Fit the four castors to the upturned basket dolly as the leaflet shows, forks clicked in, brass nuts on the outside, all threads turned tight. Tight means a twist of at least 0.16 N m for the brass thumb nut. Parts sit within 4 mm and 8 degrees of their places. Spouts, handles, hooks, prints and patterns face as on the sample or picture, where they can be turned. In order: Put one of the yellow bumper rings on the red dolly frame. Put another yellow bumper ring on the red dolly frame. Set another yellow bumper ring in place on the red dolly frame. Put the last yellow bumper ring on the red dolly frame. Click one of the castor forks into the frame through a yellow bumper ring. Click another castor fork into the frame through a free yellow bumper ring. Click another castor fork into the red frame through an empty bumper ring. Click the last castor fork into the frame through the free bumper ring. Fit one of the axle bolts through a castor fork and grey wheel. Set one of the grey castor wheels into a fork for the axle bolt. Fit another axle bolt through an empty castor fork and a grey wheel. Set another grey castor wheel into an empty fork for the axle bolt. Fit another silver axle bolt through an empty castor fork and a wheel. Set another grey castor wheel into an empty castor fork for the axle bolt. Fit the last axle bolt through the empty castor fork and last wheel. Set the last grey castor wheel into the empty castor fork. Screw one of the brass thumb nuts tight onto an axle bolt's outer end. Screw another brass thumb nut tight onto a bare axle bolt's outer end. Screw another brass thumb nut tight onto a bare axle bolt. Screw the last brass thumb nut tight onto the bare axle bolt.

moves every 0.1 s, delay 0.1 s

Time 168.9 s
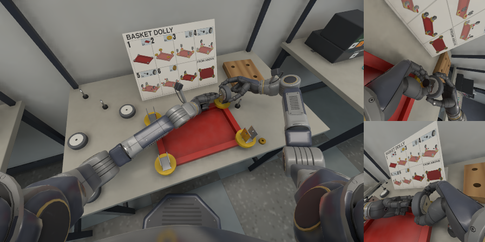C557 R551628369417549472468500595069t515505624i524589626m506589626r490543556l478542551e589610283 L538628365594499535524429433018t516471624i525438626m506437625r489457556l478458551e437620281 E500557

L507499502e510501501
L505500501e507500501
L502499500
hold
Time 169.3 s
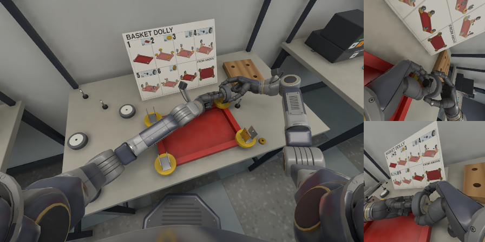C557 R551627369417549472468500595069t515505624i524589626m506589626r490543556l478542551e589610283 L542628366594499535524429433018t515471624i525438626m506437625r489457556l478458551e441620282 E500557

L499499499
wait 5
Rt500508500i500496500m500497499 Lt501493498i499505498m500503499
Rt499500500i500499500m500499500 Lt500501500i500501500m500501500
Rt500499500i500502500m500502500 Lt500501500i500498500m500498500
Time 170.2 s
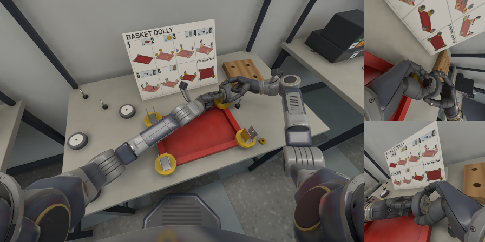C557 R551628369417549472468500595069t515505624i524589625m506589625r490543556l478542551e589610283 L542628366594499535524429433019t515472624i525438626m506437625r489457556l478458551e441620282 E500557

Rt500497500i500503500m500503500 Lt500502500i500497500m500497500
Rt501497500i500504500m500504500 Lt500503500i500496500m500496500
Rt501494500i500506500m500506500r500499502l500499501 Lt500504500i500496500m500496500
Rt500495500i500504500r500496503l501497503 Lt500502500i500495500m500498500r500501502l500501501
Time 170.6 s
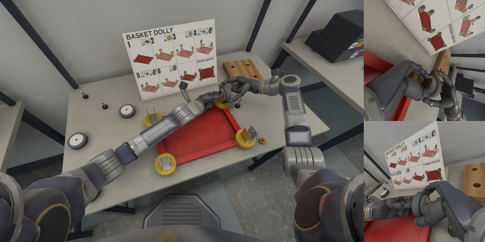C557 R551627369417549472468500595075t515502624i524592625m506592625r490543556l478542551e589610283 L542628366594499535524429433024t515474624i525435626m506434625r489457556l478458551e441620282 E500557

Rr500499505l500499504 Li499497500m500499500r501503503l501502505
Rr500499504l500499503 Lr500502506l500501503
Rr500500507l500500506 Lt500499500r500501504l501501505
Rr500499505 Ll501501504
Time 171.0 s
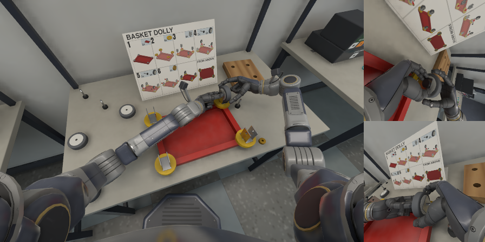C557 R551627369417549472468500595084t515497624i524596626m506597625r490541561l478540555e589610283 L542628366594499535524429433030t515476624i524431626m506432625r490460560l478460555e441620282 E500557

Rr500500504 Lr500500502
Lr500500502l501501502
Rr500500501 Lr500500502l500500502
Lr500500502l500500501
R501497500 L498499499r500500502
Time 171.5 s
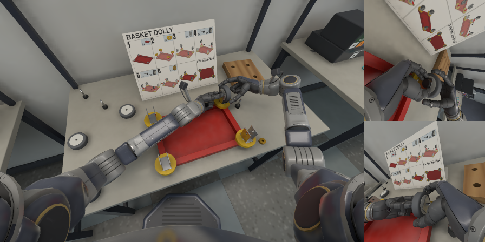C557 R551627369417549472468500595084t515497624i524596626m506597625r490540566l478540559e589610283 L542628366594499535524429433029t515475624i524431626m506432625r490460564l479461559e441620282 E500557

R506493501e507493504 L496499498r500500502
R513487503 L492498496
R519482505 L487494495
R519482506 L480488494500501501500
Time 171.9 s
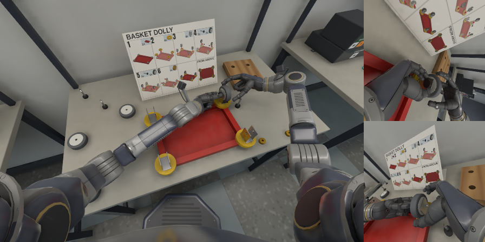C557 R556624370417549472468500595084t515497624i524596626m506597625r490540566l478540559e591607284 L540627365594499535524429433029t515475624i524431626m506432625r490460566l478461559e440621281 E500557

R515485504 L473484494500502504500
R508490502 L465482496500502508500t500506500i500495500m500494500e474493502
L458482498499503512500e469487507
L453483500499505515500e466483509
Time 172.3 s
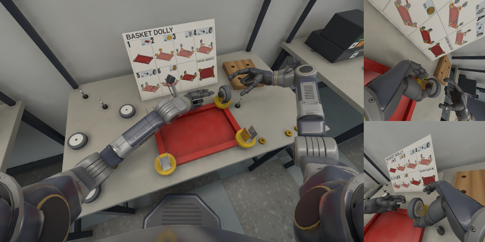C557 R562618372417549472468500595084t515497624i524596626m506597625r490540566l478540559e594602288 L527621364594507533529431433034t515478624i524429626m506429625r490460566l478461559e431620279 E500557

R499500499 L451485500499506517500e466479510
L450487500499505518500e466476510
L449488501499505519500e467474509
L449490501499506519500e469474508
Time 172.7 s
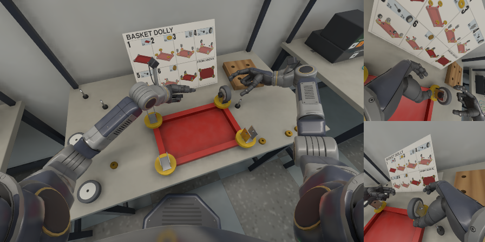C557 R562619372417549472468500595084t515497624i524596626m506597625r490540566l478540559e594602288 L506616364591531526540439432040t515481624i524426626m506426625r490460566l478461559e417612282 E500557

L449491501499506519500e471474505
L449493501498505518500e474474503
L449495501498505518500e476475500
L450497501499505518500e477476499
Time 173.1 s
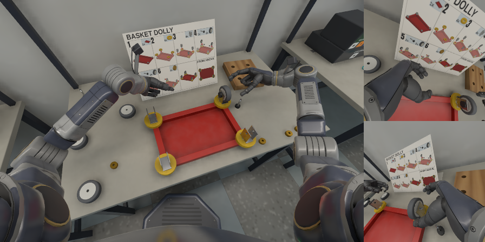C557 R562619372417549472468500595084t515497624i524596626m506597625r490540566l478540559e594602288 L483614364581556518550450430040t515481624i524426626m506426625r490460566l478461559e404602284 E500557

L450498501499505518500e479476498
L450498501499505519500e481477497
L450498501499505519500e483478496
L451499500499505518500e485479495
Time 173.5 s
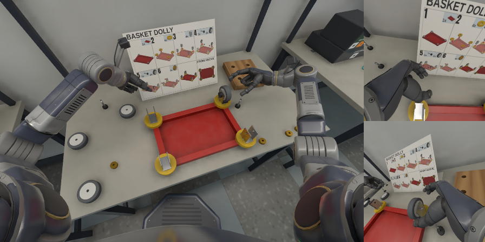C557 R562619372417549472468500595084t515497624i524596626m506597625r490540566l478540559e594602288 L461614364563577511557464426040t515481624i524426626m506426625r490460566l478461559e395591282 E500557

L451501500499505518500e486481494
L452505500499505518500e488483493
L453509500499505518500e490486493
L453511501499505519500e491489492
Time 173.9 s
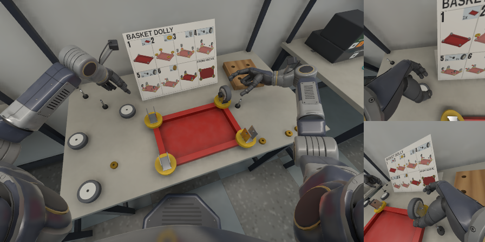C557 R562619372417549472468500595084t515497624i524596626m506597625r490540566l478540559e594602288 L439616365541591505559478422040t515481624i524426626m506426625r490460566l478461559e388583279 E500557

L454513500499505519500e492489493
L455514500499504518500e493492492
R500499499 L457515500499504517500e494494492
L464516500499504514500e496497494
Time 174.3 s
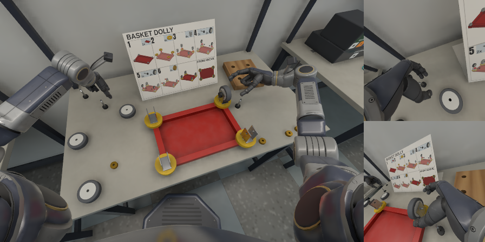C557 R562619372417549472468500595084t515497624i524596626m506597625r490540566l478540559e594602288 L417622365515599501557493418040t515481624i524426626m506426625r490460566l478461559e384579275 E500557

L472517499499503511500e498501495
L483515499500502507500e500503497
L493510499
L498506499500500501500
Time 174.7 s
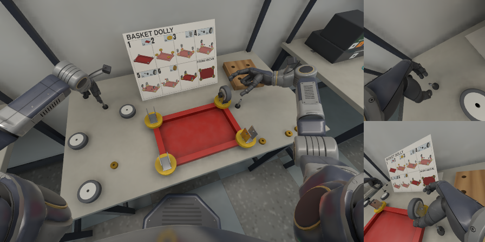C557 R562619372418549472468500595084t515497624i524596626m506597625r490540566l478540559e594602288 L406630365501600500554499416040t515481624i524426626m506426625r490460566l478461559e383579272 E500557

L500502499
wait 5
L501500499
R501500498
hold
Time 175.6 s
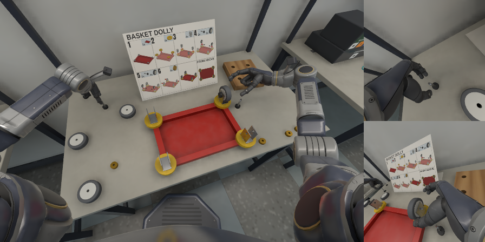C557 R562619372418549472468500595084t515497624i524596626m506597625r490540566l478540559e594602288 L406631365500600500554500416040t515481624i524426626m506426625r490460566l478461559e383579272 E500557

L501499499
R500499499
hold
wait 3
R500499499 L500502499
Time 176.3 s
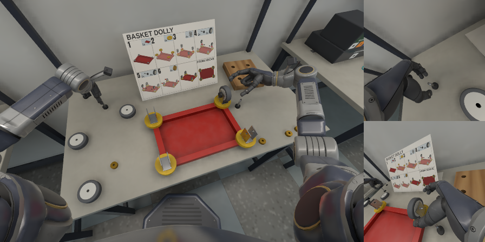C557 R562619372418549472468500595084t515497624i524596626m506597625r490540566l478540559e594602288 L406631365500600500554500416040t515481624i524426626m506426625r490460566l478461559e383580272 E500557

L500505499
L500511499
L500516499
L499518499
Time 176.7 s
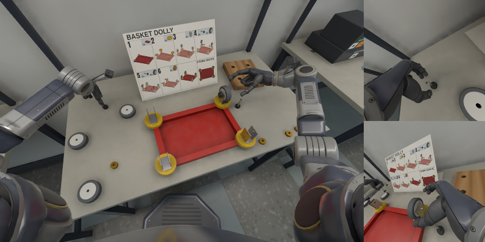C557 R562619372418549472468500595084t515497624i524596626m506597625r490540566l478540559e594602288 L406635365500600500554499416040t515481624i524426626m506426625r490460566l478461559e384581272 E500557

L500519500501500500500e503508500
L500518500e503507501
L500517499e503507501
L500512499
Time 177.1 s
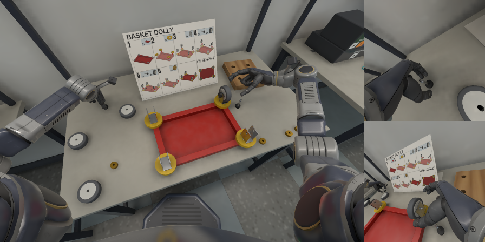C557 R562619372418549472468500595084t515497624i524596626m506597625r490540566l478540559e594602288 L406642365500600500554500416040t515481624i524426626m506426625r490460566l478461559e385584271 E500557

L500507499
L500503499
hold
Lt500495500i500505500m500504500
Lt500494500i500506500m500505500
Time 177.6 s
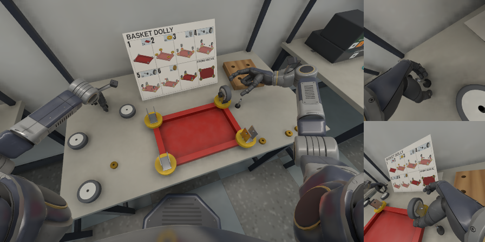C557 R562619372418549472468500595084t515497624i524596626m506597625r490540566l478540559e594602288 L406645365500600500554500416040t515481624i524426626m506426625r490460566l478461559e385586271 E500557

hold
Lt500495500i500506500m500505500
Lt500496500i500506500m500505500
Lt500495500i500506500m500505500
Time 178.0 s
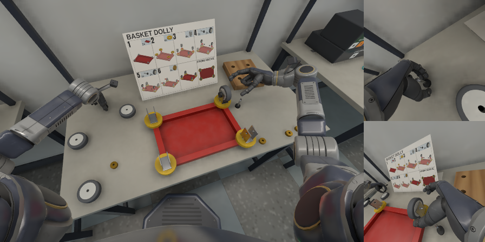C557 R562619372417549472468500595084t515497624i524596626m506597625r490540566l478540559e594602288 L406645365500600500554500416029t515476624i524432626m506431625r490460566l478461559e385586271 E500557

Lt500495500i500507500m500505500
Lt500495500i500507499m500505500
Lt501500500i500502499m500505500
Lt501493498i499505498m500502499
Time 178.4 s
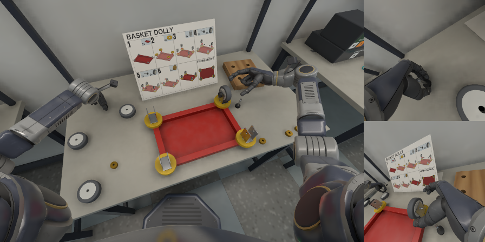C557 R562619372417549472468500595084t515497624i524596626m506597625r490540566l478540559e594602288 L406645365500600501554500416021t515473625i524438626m506436626r490460566l478461559e385586271 E500557

Lt501486496i498507498m500504498r500500497l501500498
Lt502480494i498510497m500506496
Lr500500497l501500497
Lm499508497r500500497l501500497
